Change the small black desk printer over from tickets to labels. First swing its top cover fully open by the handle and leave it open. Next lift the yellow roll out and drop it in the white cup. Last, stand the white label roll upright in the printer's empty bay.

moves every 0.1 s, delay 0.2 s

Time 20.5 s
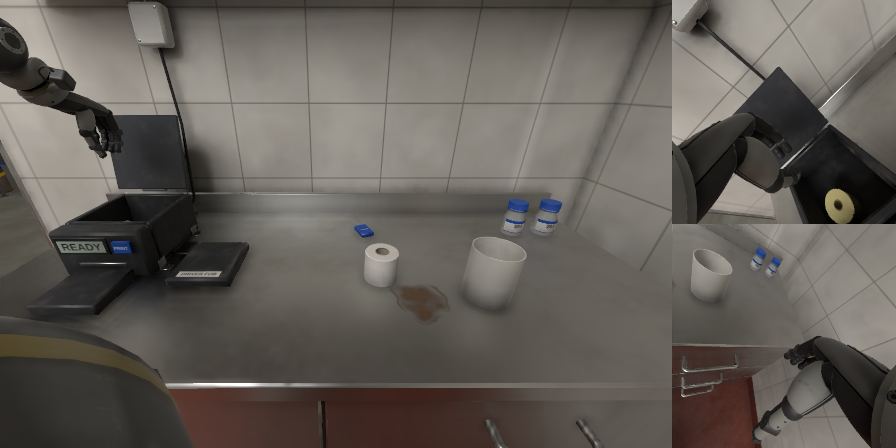C527 R582544273495600495571507570081t513490603i518589604m503590605r489590602l476588586e611529198 L388529389501600509491509401020t513477604i517444605m503444605r490444602l477442592e388510288

L500500500
Lt500502500i500498500m500498500r500498500l500498500
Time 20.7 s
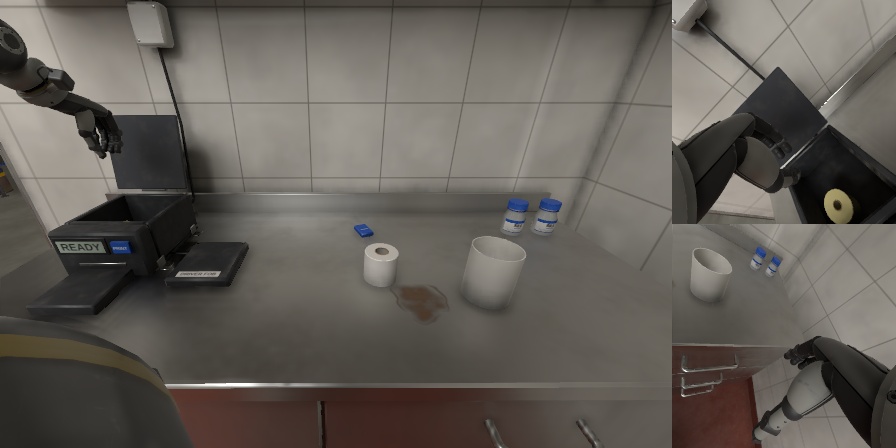C527 R582544273495600495571507570081t513490603i518589604m503590605r489590602l476588586e611529198 L387528389501600509491509401020t513477604i517444605m503444605r490444602l477442592e388510288

L499504499499506501500t500505500i500495500m500495500r500494500l500495500
L498509497499513501500t500508500i500492500m500491500r500491500l500492500
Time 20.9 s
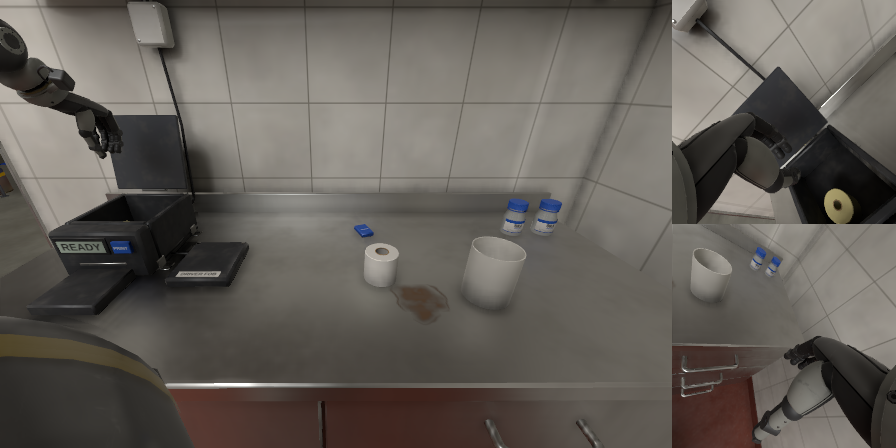C527 R582544273495600495571507570081t513490603i518589604m503590605r489590602l476588586e611529198 L388529389501600509491509401020t513477604i517444605m503444605r490444602l477442592e388510288

L497513496499517501500t500510500i500490500m500490500r500490500l500490500
L496514496498518501500t500511500i500489500m500489500r500489500l500491500
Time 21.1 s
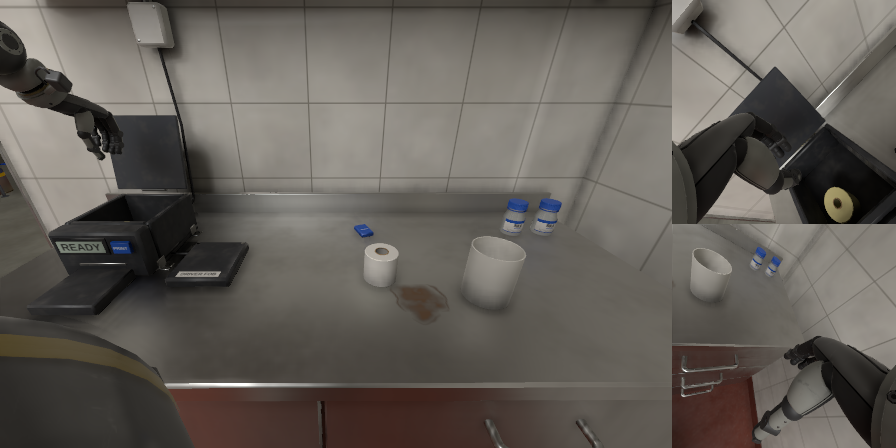C527 R582544273495600495571507570081t513490603i518589604m503590605r489590602l476588586e611529198 L387530389501600508485508401026t513480604i517441605m503441605r490441602l477439592e388511289

L497515496498519501500t500512500i500489500m500489500r500489500l500489499
L497515496498519501500t500512500i500489500m500489500r500489500l500490498
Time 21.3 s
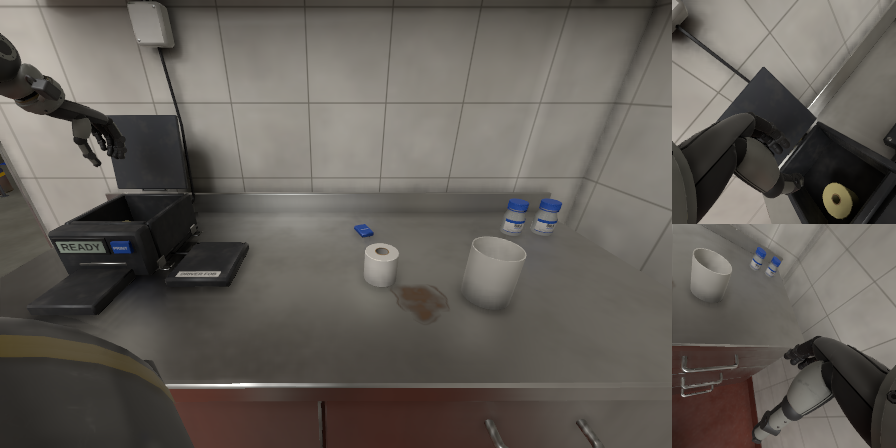C527 R582544273495600495571507570081t513490603i518589604m503590605r489590602l476588586e611529198 L387533388501600507473507404039t513486604i517435605m503434605r490434602l477432592e387514290

L497514496498519501500t500510500i500491500m500491500r500491500l500492498
L497514496498520501500
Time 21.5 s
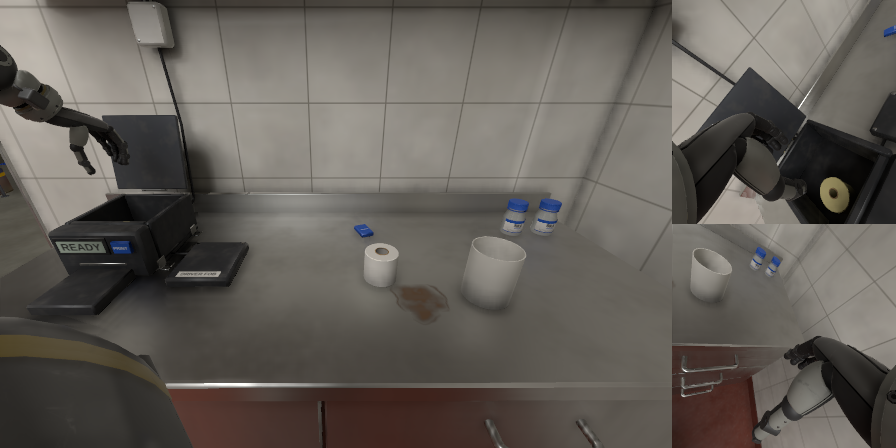C527 R582544273495600495571507570081t513490603i518589604m503590605r489590602l476588586e611529198 L386536387501600505459506409053t513493604i517428605m503427605r490427602l477425591e387517292

L497515496498520501500
L497517496498519501500
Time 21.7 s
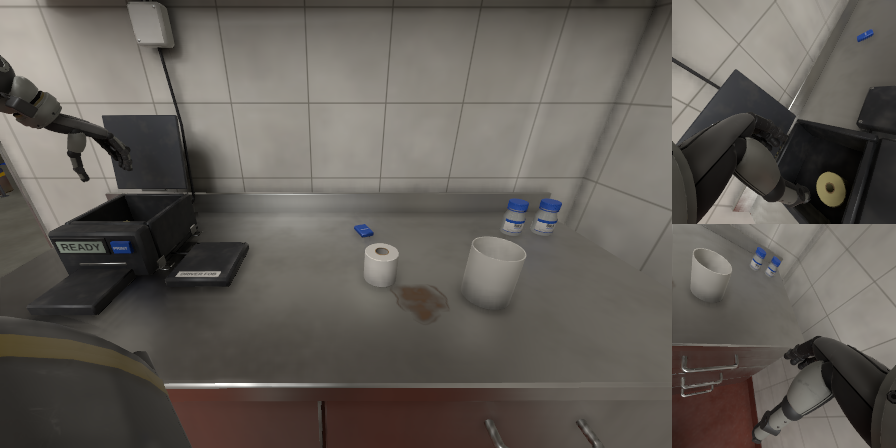C527 R582544273495600495571507570081t513490603i518589604m503590605r489590602l476588586e611529198 L385539386501600504447504416065t513500604i517422605m503422605r490421602l477420590e388520294

L497521496498519501500
L497525496498518501500
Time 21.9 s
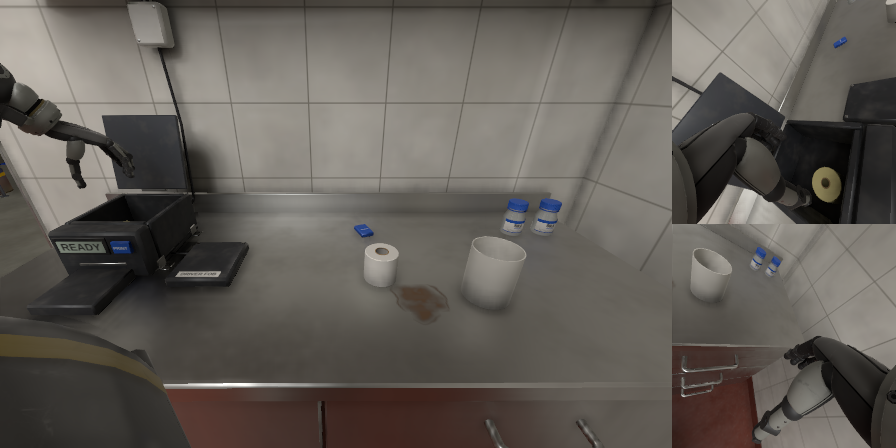C527 R582544273495600495571507570081t513490603i518589604m503590605r489590602l476588586e611529198 L385542385501600502435503424068t513501604i517421605m503420605r490420602l477419590e389522297

L498531497499514501500
L498536498499508501500
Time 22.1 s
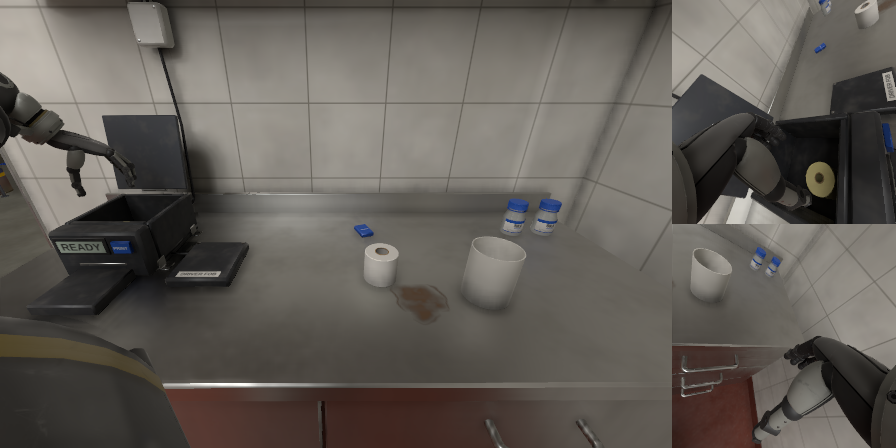C527 R582544273495600495571507570081t513490603i518589604m503590605r489590602l476588586e611529198 L384547384501600501425501434068t513501604i517421605m503420605r490420602l477419590e391524301

L499537499
L500536499500501500500
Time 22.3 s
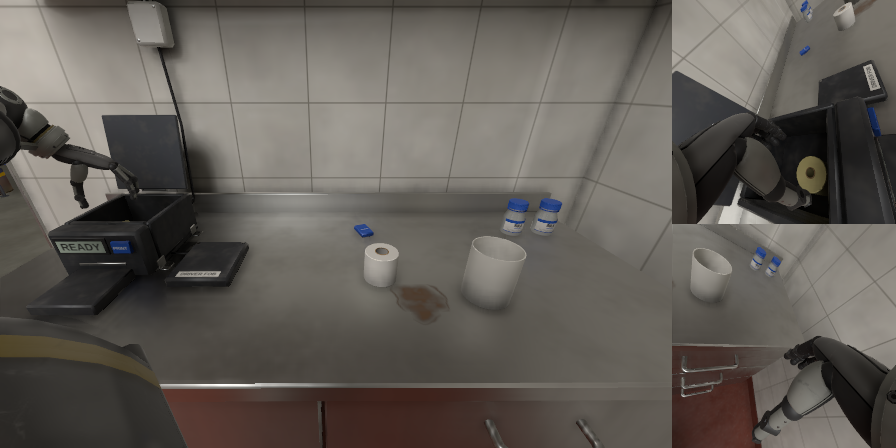C527 R582544273495600495571507570081t513490603i518589604m503590605r489590602l476588586e611529198 L384554384500600500419500441068t513501604i517421605m503420605r490420602l477420590e392526302

L500531499
L500525500
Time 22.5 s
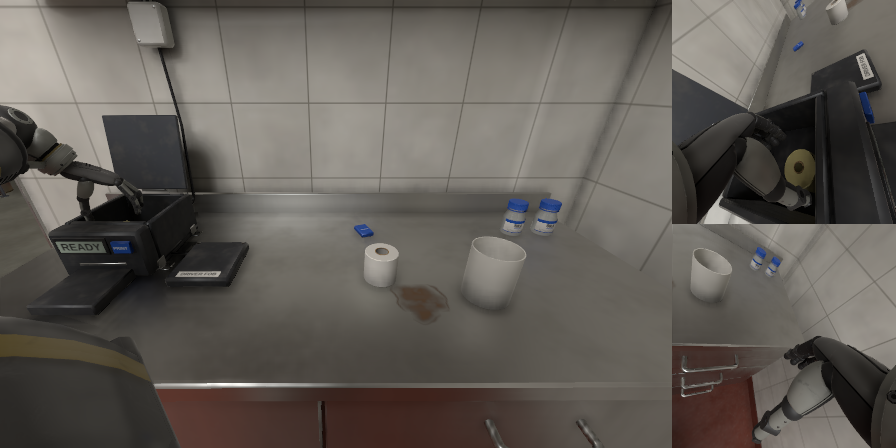C527 R582544273495600495571507570081t513490603i518589604m503590605r489590602l476588586e611529198 L383562384500600500418500443068t513501604i517421605m503420605r490420602l477420590e391528302

L500515501
hold
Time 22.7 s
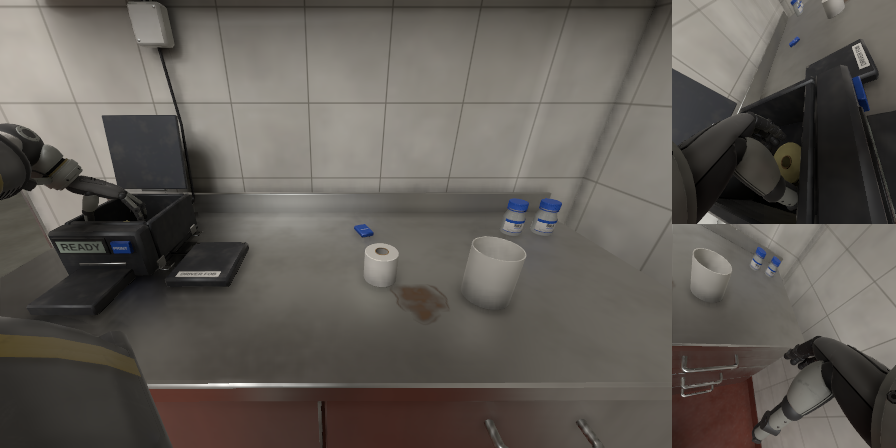C527 R582544273495600495571507570081t513490603i518589604m503590605r489590602l476588586e611529198 L383569383500600500418500443068t513501604i517421605m503420605r490420602l477420590e390530301

hold
hold
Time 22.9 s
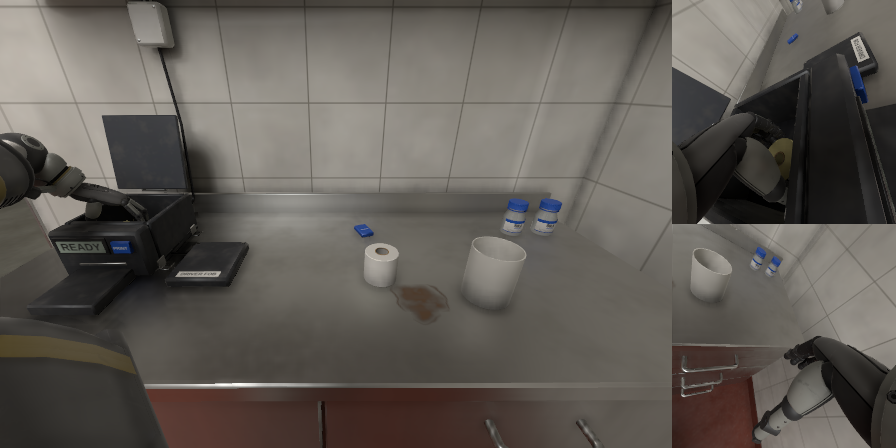C527 R582544273495600495571507570081t513490603i518589604m503590605r489590602l476588586e611529198 L383571383500600500418500443068t513501604i517421605m503420605r490420602l477420590e390531300

L500500500t500497500i500501500m500501500l500501500
Lt500493500i500504500m500505500r500504500l500504502
Lt500490500i500508500m500508500r500507500l500507502
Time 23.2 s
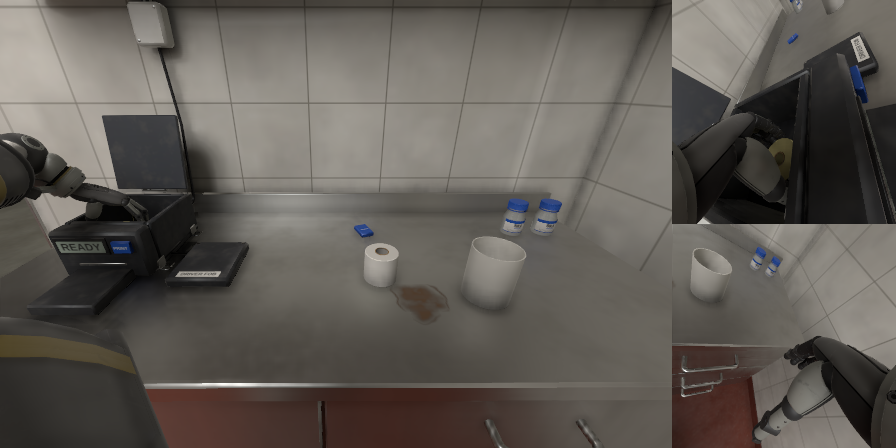C527 R582544273495600495571507570081t513490603i518589604m503590605r489590602l476588586e611529198 L383571384500600500418500443068t513501604i517421605m503420605r490420602l477420590e390531300

Lt500489500i500510500m500510500r500510500l500509502
Lt500494500i500511500m500511500r500511500
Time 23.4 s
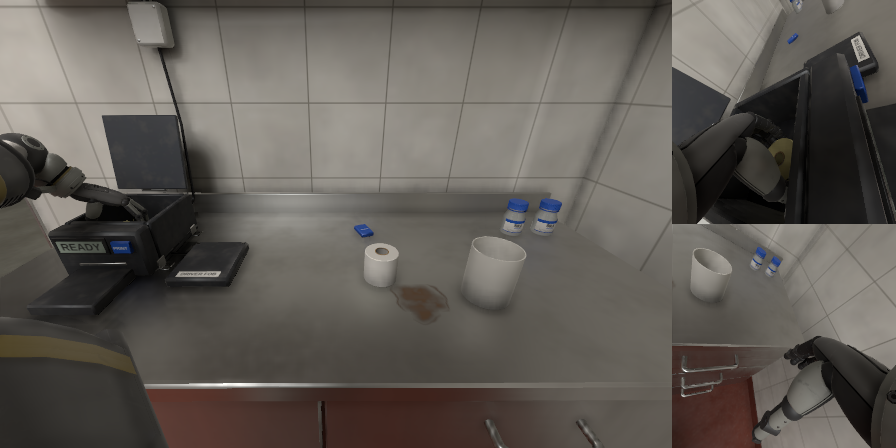C527 R582544273495600495571507570081t513490603i518589604m503590605r489590602l476588586e611529198 L383571384500600500418500443061t513497604i517423605m503423605r490422602l477422591e390531300

Lt500495500i500505500m500505500r500505500l500505500
Lt500497500i501500500m500499500r500505500l500504500
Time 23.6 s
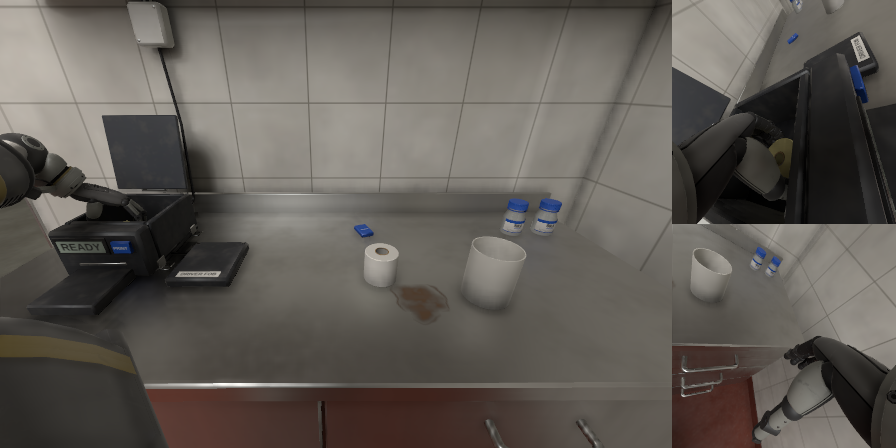C527 R582544273495600495571507570081t513490603i518589604m503590605r489590602l476588586e611529198 L383571384500600500418500443049t513491604i517430605m503429605r490428602l477428592e390531300

Lt500489500i500502500m500500499
Lt501482498i500506499m500503499
Lt501481497i499509499m500505499
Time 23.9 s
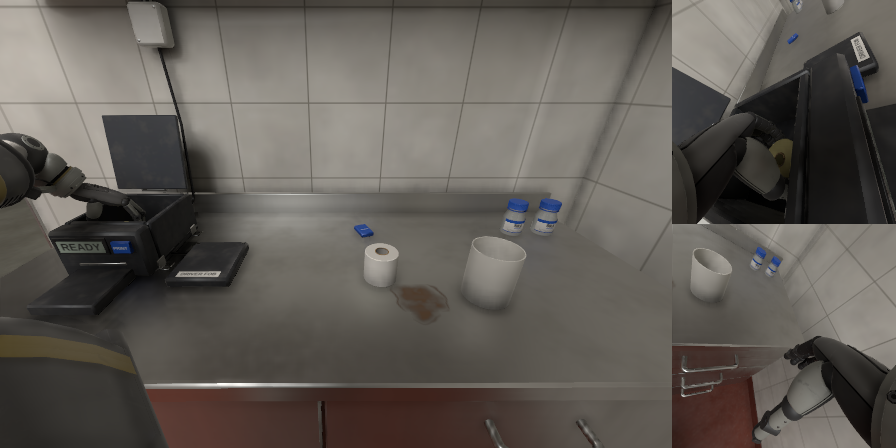C527 R582544273495600495571507570081t513490603i518589604m503590605r489590602l476588586e611529198 L383571384500600500418500443047t513491604i518431605m503431605r490433602l477432592e390531300

Li499511499m500508499r500501500l500501500
Li499512499r500502500l500502500
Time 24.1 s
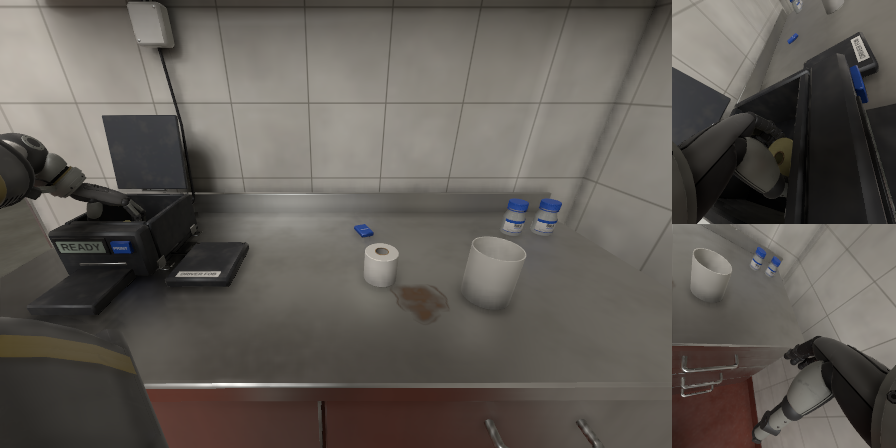C527 R582544273495600495571507570081t513490603i518589604m503590605r489590602l476588586e611529198 L383571384500600500418500443045t513488605i518430605m503430605r490435602l477433592e390531300

hold
Lt500483497m501508499
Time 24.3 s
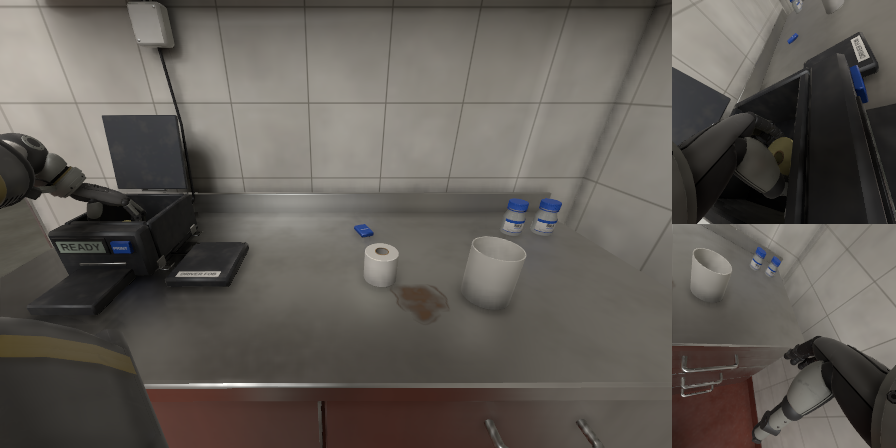C527 R582544273495600495571507570081t513490603i518589604m503590605r489590602l476588586e611529198 L383571384500600500418500443045t513487604i518430605m503430605r490435602l477433592e390531300

hold
L500499500
L500486500
L500468500
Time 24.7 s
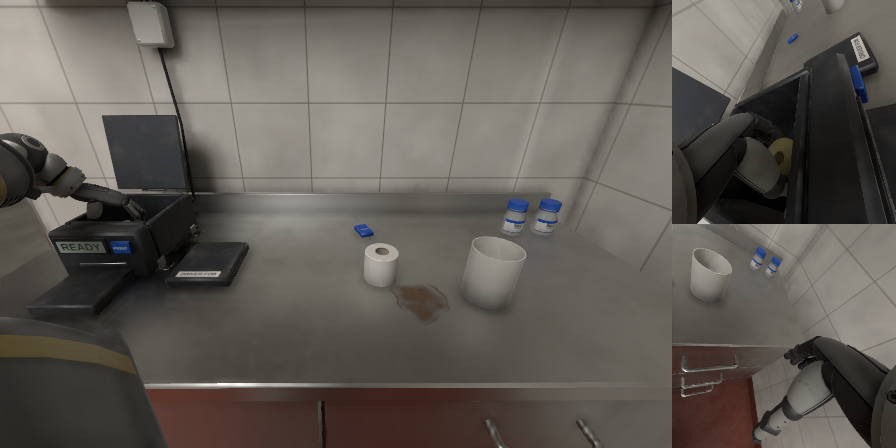C527 R582544273495600495571507570081t513490603i518589604m503590605r489590602l476588586e611529198 L383571384500600500418500443044t513488604i517431605m503431605r490436602l477435592e390531300

L500456499
L501452499
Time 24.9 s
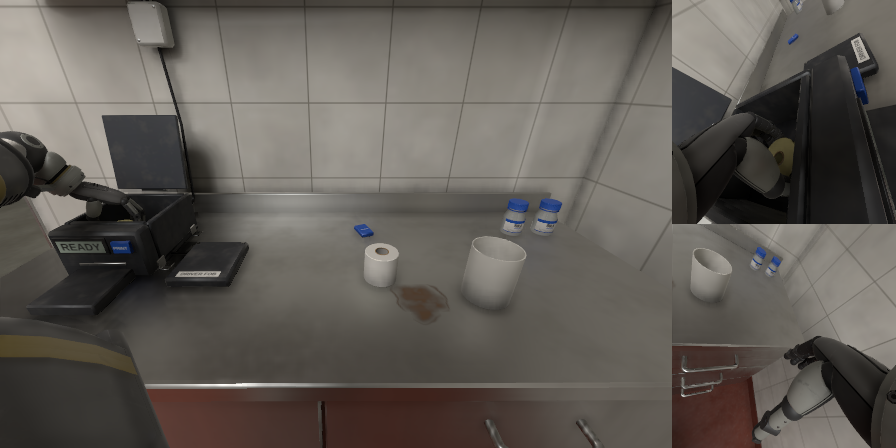C527 R582544273495600495571507570081t513490603i518589604m503590605r489590602l476588586e611529198 L383569383500600500418500443044t513488604i517431605m503431605r490436602l477435592e390531300

L510453498500501500500
L523458496500502500500
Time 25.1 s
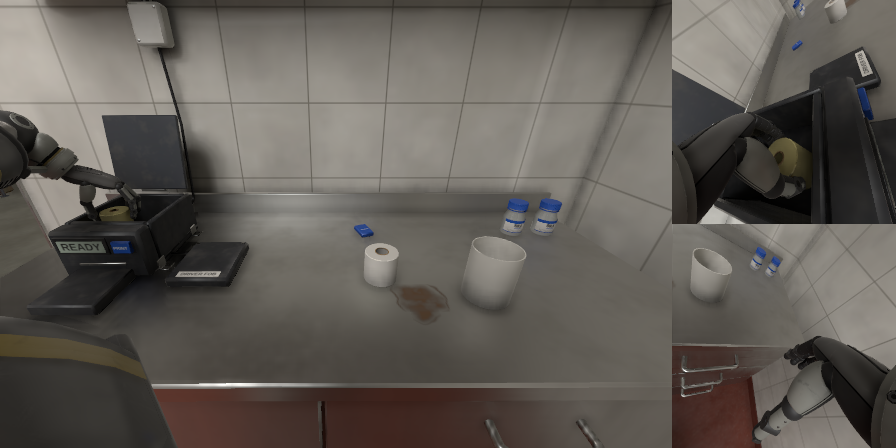C527 R582544273495600495571507570081t513490603i518589604m503590605r489590602l476588586e611529198 L383560383500600500418500443044t513488604i517431605m503431605r490436602l477435592e391528302

L536470493500503500500e494489487
L547485491500504500500
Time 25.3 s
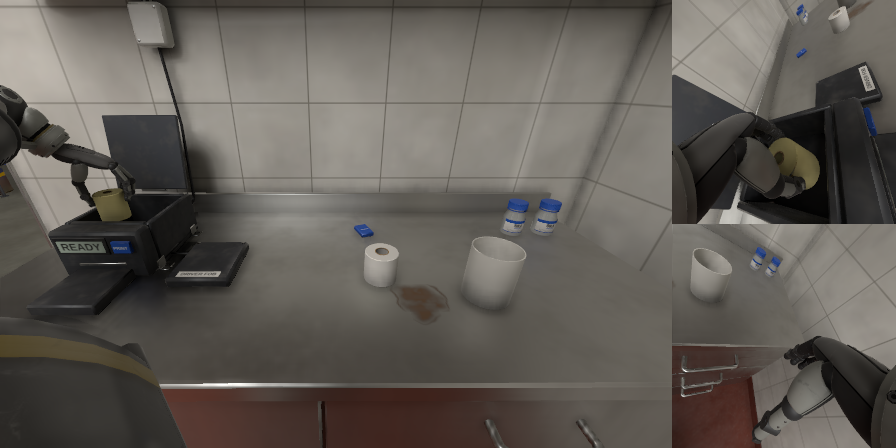C527 R582544273495600495571507570081t513490603i518589604m503590605r489590602l476588586e611529198 L385550383500600500418500443044t513488604i517431605m503431605r490436602l477435592e392526303

L554496489500505500500
L556500489500505499500
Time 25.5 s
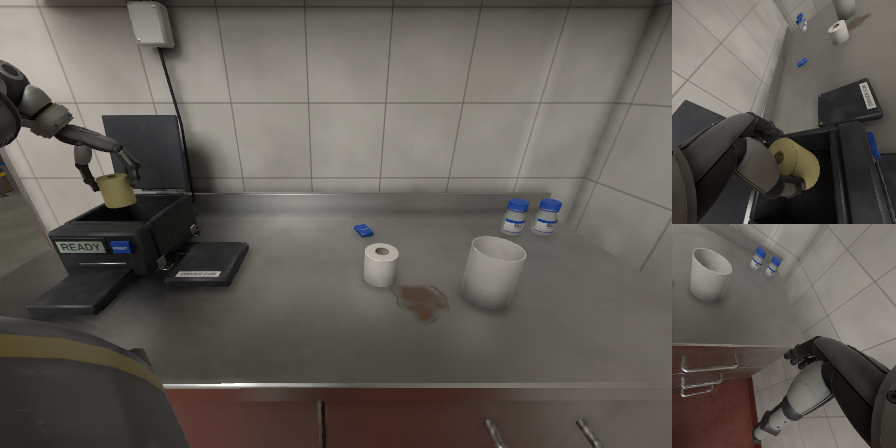C527 R582544273495600495571507570081t513490603i518589604m503590605r489590602l476588586e611529198 L392542382500600500417500445044t513488604i517431605m503431605r490436602l477435592e391523301

L555501489500505499500
L555501490500505499500
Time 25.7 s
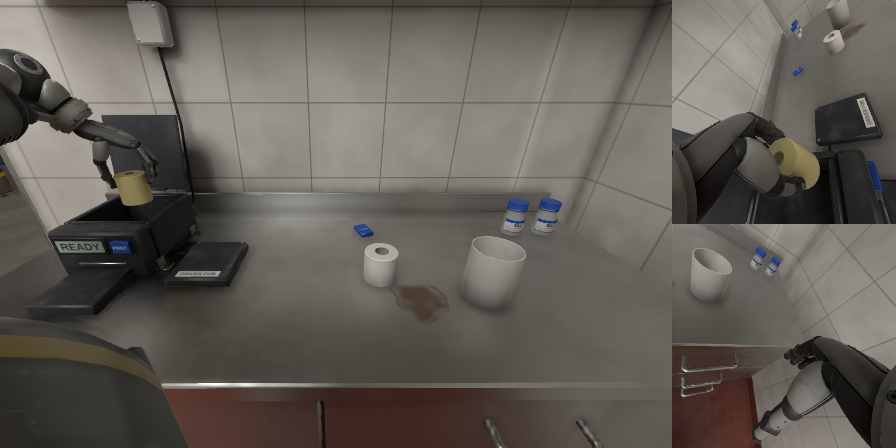C527 R582544273495600495571507570081t513490603i518589604m503590605r489590602l476588586e611529198 L404541379499600500415499448044t513488604i517431605m503431605r490436602l477435592e389522297

L555501490500505500500
L555500489500506500500
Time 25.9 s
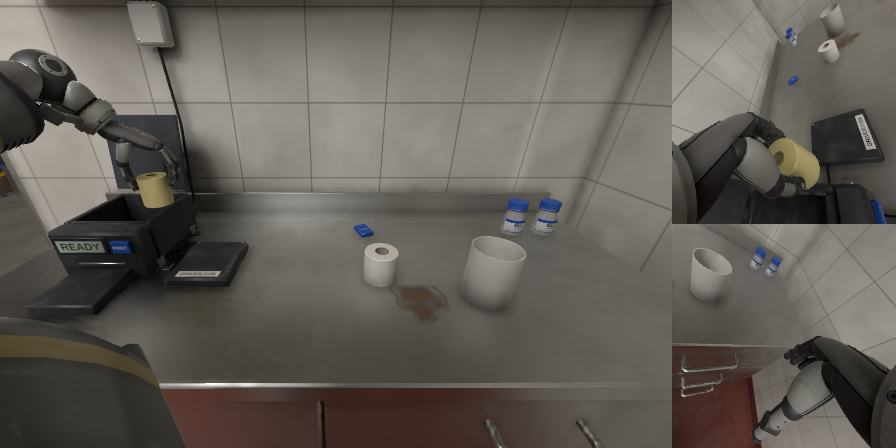C527 R582544273495600495571507570081t513490603i518589604m503590605r489590602l476588586e611529198 L416541377500600500413500451044t513488604i517431605m503431605r490436602l477435592e388523295

L555500489500506499500
L555500490500505499500
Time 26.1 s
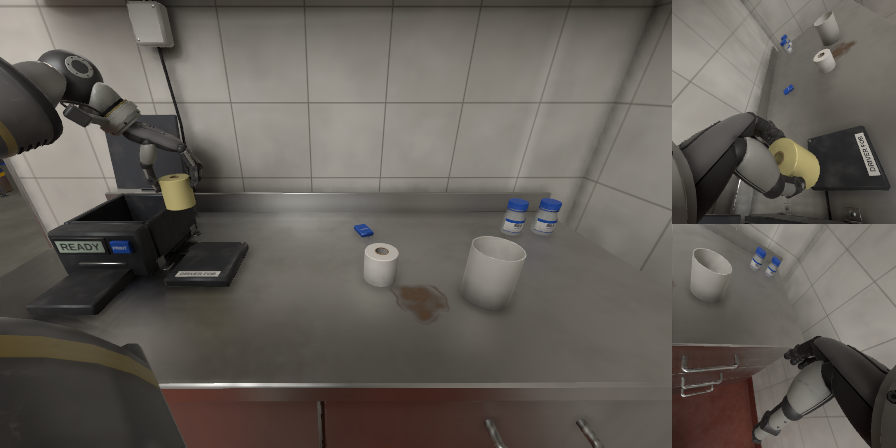C527 R582544273495600495571507570081t513490603i518589604m503590605r489590602l476588586e611529198 L427542375499600500411499454044t513488604i517431605m503431605r490436602l477435592e388522295

L555500490500505500500
L555500489500505500500
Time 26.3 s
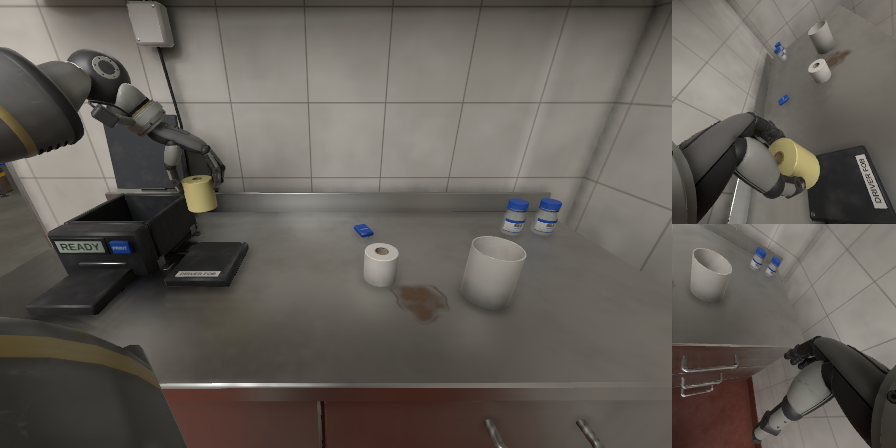C527 R582544273495600495571507570081t513490603i518589604m503590605r489590602l476588586e611529198 L439542372500600500409500459044t513488604i517431605m503431605r490436602l477435592e389523297

L555500489500505499500
L555501490500505499500
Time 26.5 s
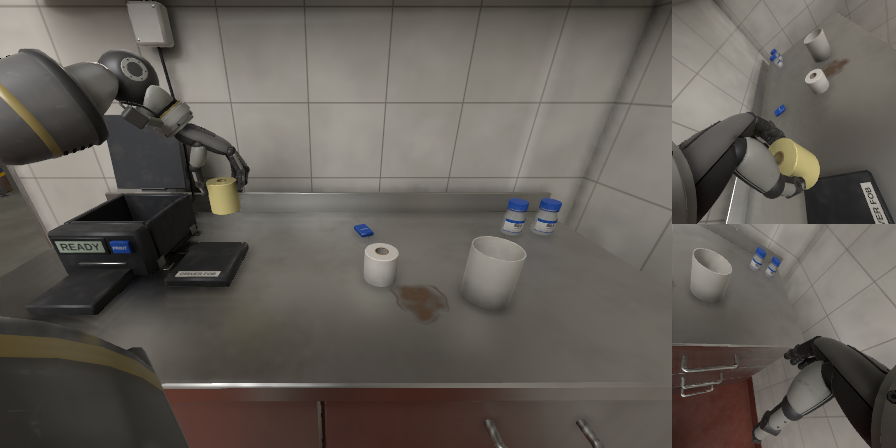C527 R582544273495600495571507570081t513490603i518589604m503590605r489590602l476588586e611529198 L451542370499600500408499462044t513488604i517431605m503431605r490436602l477435592e391523301

L555501490500506500500
L555500489500506500500
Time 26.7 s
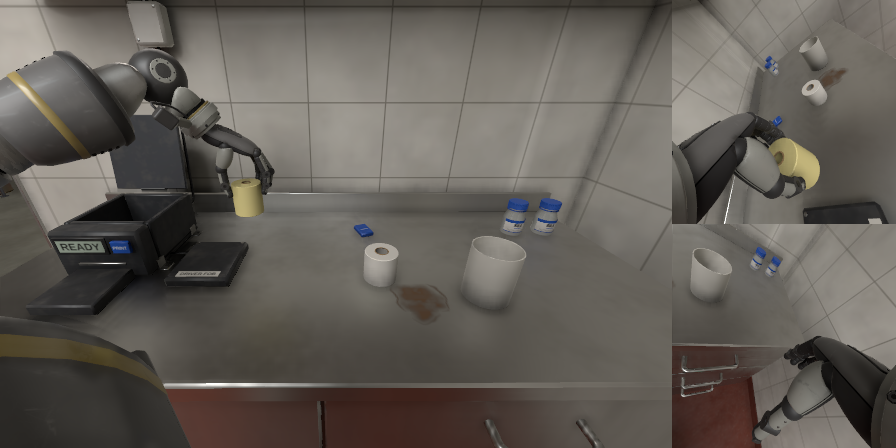C527 R582544273495600495571507570081t513490603i518589604m503590605r489590602l476588586e611529198 L463542367500600500406500465044t513488604i517431605m503431605r490436602l477435592e394525306

L555500489500505499500
L554500490500505499500
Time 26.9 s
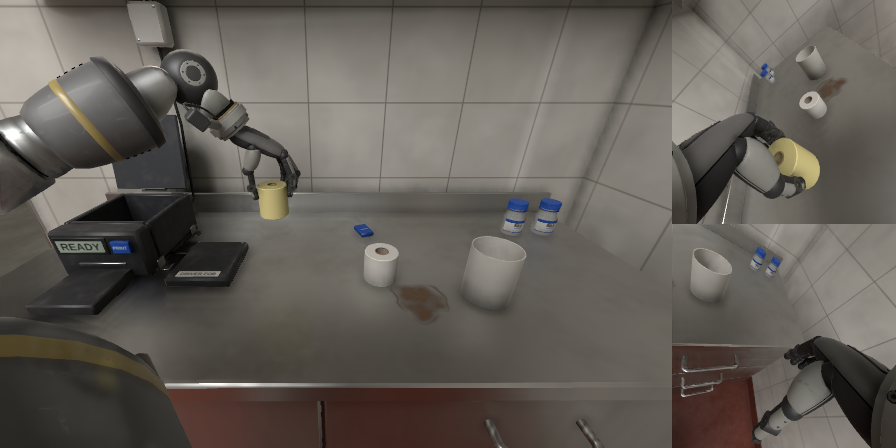C527 R582544273495600495571507570081t513490603i518589604m503590605r489590602l476588586e611529198 L475542365500600500405500469044t513488604i517431605m503431605r490436602l477435592e399529313

L554500490500505500500e544520531
L555500490500505500500
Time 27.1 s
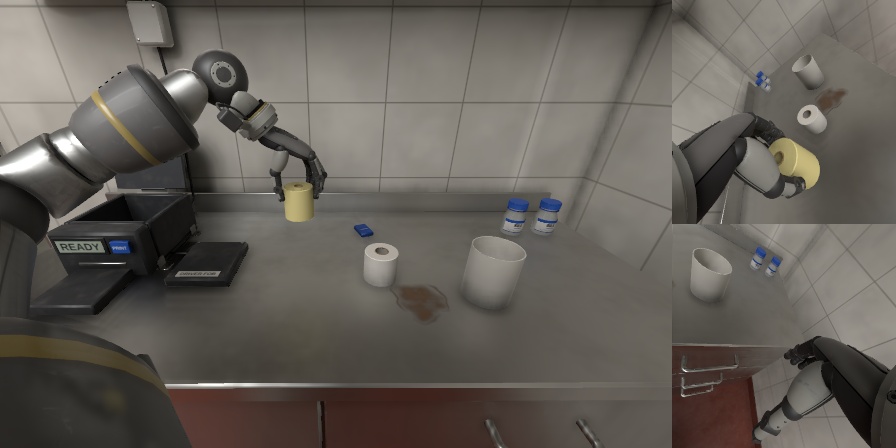C527 R582544273495600495571507570081t513490603i518589604m503590605r489590602l476588586e611529198 L487542363500600500404500473044t513488604i517431605m503431605r490436602l477435592e407534320

L556500489500505500500
L555501489500505500500
